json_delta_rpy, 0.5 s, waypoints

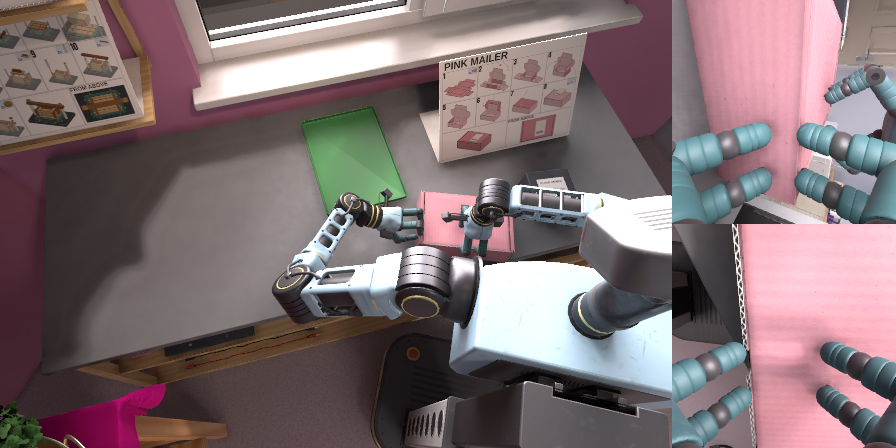R 346 100 856, 0 0 -100, 99 15 0, 49, tips 19 -33 116, 19 32 116, -19 32 116, -19 -32 116. L 348 216 843, 13 -92 -38, 5 -37 93, 15, tips 19 15 109, 19 -16 109, -19 -16 109, -19 15 108. Base. Camera -185 318 1956, 41 10 -91, 23 -97 -1

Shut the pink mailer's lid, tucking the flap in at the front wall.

{"right": {"position": {"x": 3.9, "y": 0.1, "z": 9.4}, "rotation": {"roll": 0.0, "pitch": -0.1, "yaw": 0.0}, "grip": 0.45, "thumb": {"thumb_x": 0.0, "thumb_y": 0.2, "thumb_z": -0.6}, "index": {"index_x": 0.0, "index_y": 1.0, "index_z": 0.4}, "middle": {"middle_x": 0.0, "middle_y": 1.1, "middle_z": 0.3}, "ring": {"ring_x": 0.0, "ring_y": -0.8, "ring_z": 0.0}}, "left": {"position": {"x": 3.1, "y": 2.4, "z": 6.1}, "rotation": {"roll": 0.1, "pitch": 0.1, "yaw": 0.2}, "grip": 0.12, "thumb": {"thumb_x": 0.0, "thumb_y": -1.0, "thumb_z": 0.0}, "index": {"index_x": 0.0, "index_y": 0.1, "index_z": 0.1}, "middle": {"middle_x": 0.0, "middle_y": 0.1, "middle_z": 0.1}, "ring": {"ring_x": 0.0, "ring_y": -2.9, "ring_z": 0.2}}, "base": {"forward": 0.1, "left": 0.1, "turn_left": 0.0}}
